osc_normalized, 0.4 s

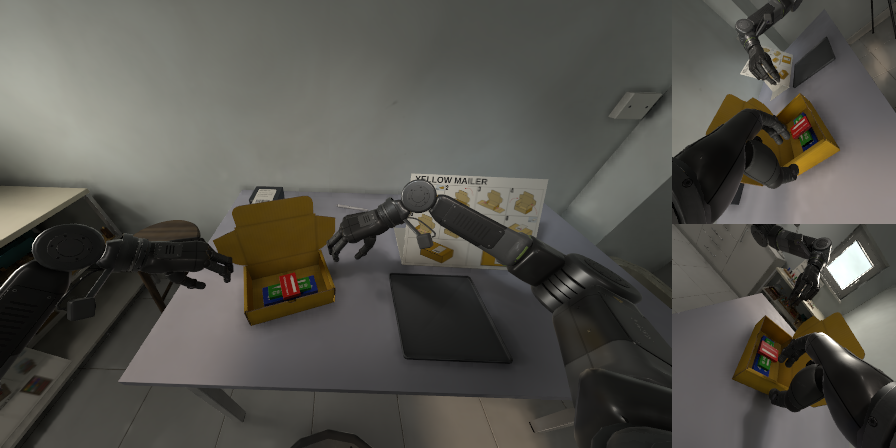R 481 -155 166, 14 21 -97, 6 97 22, 43, tips 15 18 125, 24 76 125, 7 76 125, -10 40 66, -21 39 59. L 476 158 171, 17 -20 -96, -7 97 -22, 41, tips 15 -19 124, 24 -75 125, 6 -74 125, -10 -40 66, -22 -39 59. Base. Head -15 36. Camera 119 -22 594, 74 -20 -65, -25 -97 2

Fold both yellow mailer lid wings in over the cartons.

[0.145, -0.022, 0.093, -0.020, -0.198, 0.378, 0.27, 0.001, -0.019, 0.004, 0.000, 0.010, 0.005, -0.006, 0.000, 0.005, 0.001, -0.006, 0.004, 0.000, 0.001, 0.005, 0.134, 0.032, 0.101, 0.052, -0.231, -0.375, 0.27, -0.006, 0.002, 0.000, 0.000, 0.013, 0.000, 0.000, -0.005, 0.000, 0.007, 0.001, 0.004, 0.002, 0.000, 0.005, 0.000, 0.000, 0.000, 0.000, 0.000]
